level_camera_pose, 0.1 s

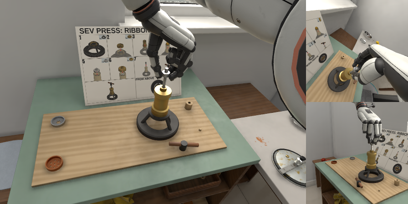R 72 319 508, 0 100 -1, 97 0 25, 17, tips 21 45 176, 34 83 178, 8 83 178, -15 60 80, -31 59 72. Camera 559, 7 65 75, 99 -10 0
R518580377500600499597500525017t500500500i500500500m500500500r500500500l500500500

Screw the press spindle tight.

R518580377500600499597500525018t500499500i500501500m500501500l501500501
